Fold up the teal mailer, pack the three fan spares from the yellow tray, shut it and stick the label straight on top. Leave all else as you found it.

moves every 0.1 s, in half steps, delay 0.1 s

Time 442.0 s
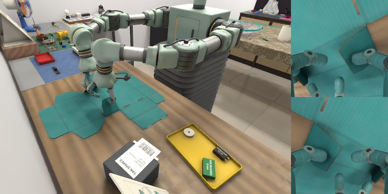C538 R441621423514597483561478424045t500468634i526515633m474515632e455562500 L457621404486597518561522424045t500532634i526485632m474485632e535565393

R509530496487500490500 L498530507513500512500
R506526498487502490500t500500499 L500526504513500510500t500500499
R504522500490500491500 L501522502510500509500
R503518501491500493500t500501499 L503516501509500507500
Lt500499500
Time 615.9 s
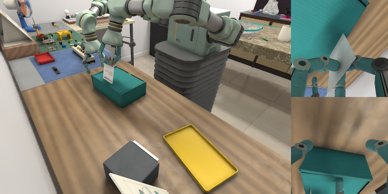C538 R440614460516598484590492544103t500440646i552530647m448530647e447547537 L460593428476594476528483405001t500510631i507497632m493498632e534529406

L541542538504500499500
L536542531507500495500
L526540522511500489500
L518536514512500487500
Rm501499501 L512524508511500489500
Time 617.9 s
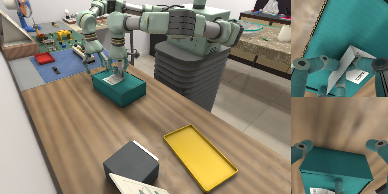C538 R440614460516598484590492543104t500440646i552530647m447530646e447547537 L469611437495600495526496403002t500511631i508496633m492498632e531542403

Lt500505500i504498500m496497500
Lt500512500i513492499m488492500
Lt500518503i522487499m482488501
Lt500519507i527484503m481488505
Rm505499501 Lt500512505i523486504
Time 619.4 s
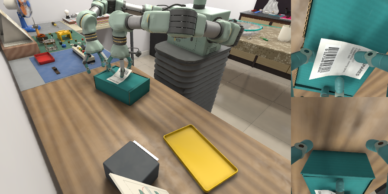C538 R440614460516598485590492544104t500440646i552530647m448531647e447547537 L471610439495600495526496403057t500536637i532481637m469482637e532541403

L523494519
L516496513
hold
Rm505494500
hold
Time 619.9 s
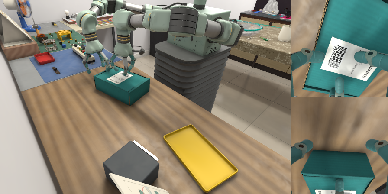C538 R440614460516597484590492544103t500440646i552530647m449530647e447547537 L474609442495600495526496403056t500536637i531482637m469482637e533540403

hold
L497494493507486495500
Rm504495501 L492492484512472491500
Rm503496501 L488502479512472491500
L490518480
L495526487
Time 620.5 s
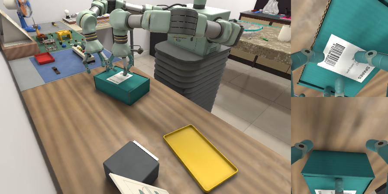C538 R440614460516597484590492544102t500440646i552530647m449529647e447547537 L473609440499600499537500407056t500536637i531482637m469482637e532542402

L497524493
Rm503497501 L500516496
L501510497
Rm502498501 L501498497
L499488496
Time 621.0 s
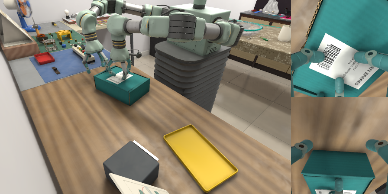C538 R440614460516597484590492543102t500440646i552530647m449528647e447547537 L472613438500600500539500408056t500536637i531482637m469482637e532545402

Rm502499500 L492484486
Rm502500500 L486488475
L487500477
L492510484
L498514494
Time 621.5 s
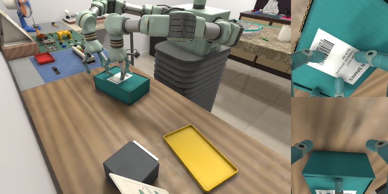C538 R440614460516597484590492543103t500440646i552530647m449529646e447547537 L469612435500600500539500408056t500536637i531482637m469482637e532544402

Rm501500501 L501510497
L502498499
L499488496500500500500
Rm501501501 L492486486
L484488476
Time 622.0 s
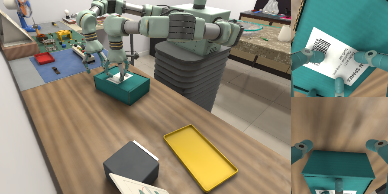C538 R440614460516598484590492543103t500440646i552530647m449529647e447547537 L469613434500600500539500408056t500536637i531482637m469482637e531545402

L487500477
R504502500m501501500 L492510486
R504492500 L500514494
R504478500 L502510499
R503458501 L502498499
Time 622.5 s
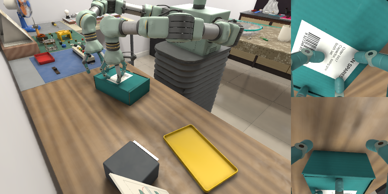C538 R440614460516598484590492543103t500440646i552530647m449529647e447546537 L466613431500600500539500408056t500536637i531482637m469482637e531545403

R499440503m499500500 L502486499t500502504i504498505m496498506
R488422513 L501468497t500515511i511494509m487493511
R476406527 L504448499t500516510m485492511
R466396539 L518426497t500509505m489494506
R465396542 L534412493t500501500m499500500
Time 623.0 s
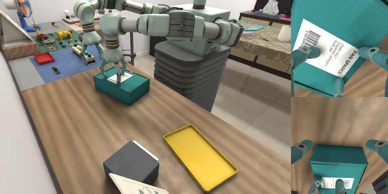C538 R438602462515598485590493543103t500440646i552530647m449530647e449540539 L466609430500600500539500408080t500549646i541476645m457475647e531543403

R470410538 L555408487t500498499m503502498
R477428528 L568414482m503502498
R488456518 L576418479
L576424479
R501494502 L568432482
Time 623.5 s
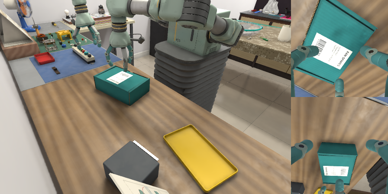C538 R431584470515598485590493543103t500440646i552530647m449530647e452531543 L476591428499600500539500408082t500549647i542476646m458476647e541530398

L555448487
L534466493
hold
hold
hold
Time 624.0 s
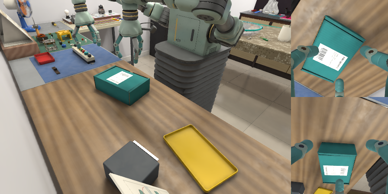C538 R431583470515598485590493543103t500440646i552530647m449530647e452531542 L486581425500600500539500408082t500549647i542476646m458476647e550524394

hold
hold
hold
hold
hold
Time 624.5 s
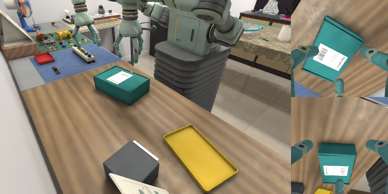C538 R431583470515598485590493543103t500440646i552530647m449530647e452531542 L486581425500600500539500408082t500549647i542476646m458476647e550524394

hold
L504498499
hold
hold
hold
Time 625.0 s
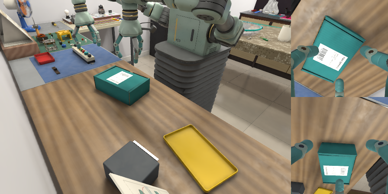C538 R431583470515598485590493543103t500440646i552530647m449530647e452531542 L486581425500600500539500408082t500549647i542476646m458476647e550524394

done
